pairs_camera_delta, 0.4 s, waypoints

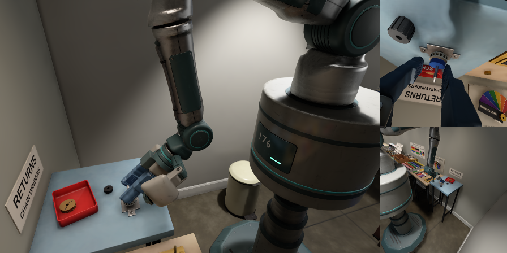R -165 184 586, -71 69 12, 26 42 -87, 44. Base. Camera 496, 3 -87 -49

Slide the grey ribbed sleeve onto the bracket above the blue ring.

position x=+39 y=-43 z=+27 rotation rx=+1.6 ry=+2.8 rz=+2.3 grip=-7 | base forward=+0 left=+0 turn_left=+0.0
